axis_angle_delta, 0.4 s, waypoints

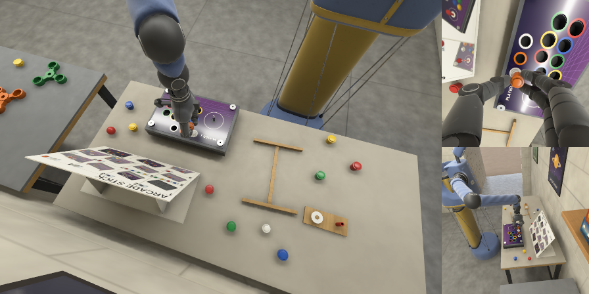R 686 -437 121, -1 0 -100, -95 -32 1, 16, tips 0 -20 176, 15 19 177, -15 18 178. Base. Camera 971 -183 765, -36 -17 -92, -40 92 -1

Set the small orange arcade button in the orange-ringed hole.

position: 0.4 -3.7 -1.8; rotation: -0.01 0.00 -1.00 15.1; gripper: 0.1; thumb: 0.0 0.7 -0.2; index: 0.0 -0.5 -0.2; middle: 0.0 -0.6 -0.2
base: 0.0 0.0 0.0
